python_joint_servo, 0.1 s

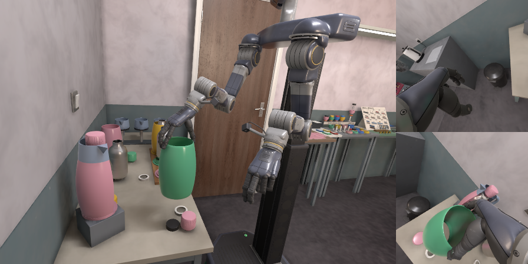R joints -35 42 -16 63 -8 -72 31, 523 170 359, 0 0 -100, 94 33 0, 96, tips 15 -18 120, 21 110 122, 4 110 123, -13 105 122, -28 102 103. L joints 12 -11 27 112 4 -65 1, 338 421 290, -1 0 -100, -78 -63 1, 58, tips 15 -10 124, 24 -84 125, 6 -84 125, -10 -40 66, -21 -39 59. Torso joints 829. Base. Camera 673 904 635, -28 -92 -29, -96 27 8
right.servo_j([-0.615, 0.742, -0.281, 1.097, -0.137, -1.251, 0.548])
right.gripper.move(0.096)
right.move_thumb(0.015, -0.018, 0.120)
right.move_index(0.021, 0.110, 0.122)
right.move_middle(0.004, 0.110, 0.123)
right.move_ring(-0.013, 0.105, 0.122)
right.move_little(-0.028, 0.102, 0.103)
left.servo_j([0.206, -0.192, 0.473, 1.950, 0.072, -1.137, 0.026])
left.gripper.move(0.058)
left.move_thumb(0.015, -0.010, 0.124)
left.move_index(0.024, -0.084, 0.125)
left.move_middle(0.006, -0.084, 0.125)
left.move_ring(-0.010, -0.040, 0.066)
left.move_little(-0.021, -0.039, 0.059)
torso.move(0.829)
base.move(0.000, 0.000, 0.000)

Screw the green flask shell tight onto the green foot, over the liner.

right.servo_j([-0.548, 0.711, -0.263, 1.286, -0.113, -1.394, 0.460])
right.move_thumb(0.011, -0.007, 0.122)
right.move_index(0.020, 0.098, 0.126)
right.move_middle(0.005, 0.101, 0.125)
right.move_ring(-0.012, 0.098, 0.123)
right.move_little(-0.028, 0.103, 0.104)
left.servo_j([0.206, -0.189, 0.473, 1.947, 0.070, -1.137, 0.026])
left.gripper.move(0.059)
left.move_index(0.024, -0.083, 0.125)
left.move_ring(-0.010, -0.041, 0.066)
left.move_little(-0.021, -0.039, 0.060)
